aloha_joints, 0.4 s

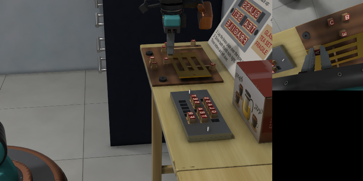R joints -24 3 107 0 69 19, 621 246 102, -1 0 -100, -8 100 0, 14. Camera 613 -1014 606, -7 88 -46, 100 7 -2
[-0.413, 0.061, 1.874, 0.002, 1.208, 0.331, 0.13]

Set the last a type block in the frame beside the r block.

[-0.215, 0.035, 1.899, -0.002, 1.206, -0.602, 0.00]
